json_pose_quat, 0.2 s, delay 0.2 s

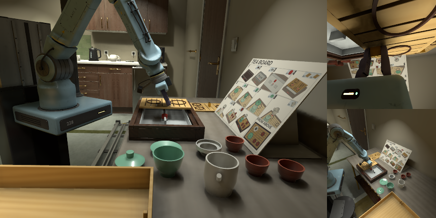R 522 166 903, 36 19 -91, -47 88 0, 23. Base. Camera 855 -548 1098, -42 86 -28, 89 45 3
{"arm": {"position": [0.522, 0.166, 0.903], "rotation": [0.202, -0.239, 0.949, 0.049], "gripper": 0.023}, "base": [0.000, 0.000, 0.000]}

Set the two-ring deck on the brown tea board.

{"arm": {"position": [0.521, 0.168, 0.887], "rotation": [0.202, -0.239, 0.949, 0.050], "gripper": 0.000}}
